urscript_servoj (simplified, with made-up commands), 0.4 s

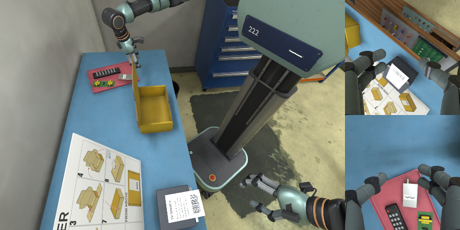R joints -8 63 98 65 -104 -50, 316 -507 121, -33 1 -94, 51 84 -17, 48, tips 0 -33 145, 12 32 146, -12 32 147. L joints -17 54 123 79 -70 -72, 371 247 152, 14 -57 -81, 10 82 -56, 50, tips 0 34 146, 12 -33 146, -12 -33 147. Torso joints 783. Base. Camera 638 169 662, -39 -44 -81, -80 60 6
right: servoj([-0.1463, 1.0915, 1.7105, 1.1296, -1.8221, -0.8708])
right: rq_move(159)
right: set_thumb([0.000, -0.033, 0.145])
right: set_index([0.012, 0.032, 0.146])
right: set_middle([-0.012, 0.032, 0.147])
left: servoj([-0.3033, 0.9496, 2.1422, 1.3851, -1.2287, -1.2512])
left: rq_move(154)
left: set_thumb([0.000, 0.034, 0.146])
left: set_index([0.012, -0.033, 0.146])
left: set_middle([-0.012, -0.033, 0.147])
set_torso([0.783])
set_base([0.000, 0.000, 0.0000])

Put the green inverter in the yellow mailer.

right: servoj([0.1089, 0.9433, 1.4822, 0.9294, -1.7455, -1.0659])
left: servoj([-0.3047, 0.9512, 2.1435, 1.3854, -1.2268, -1.2507])
left: rq_move(153)
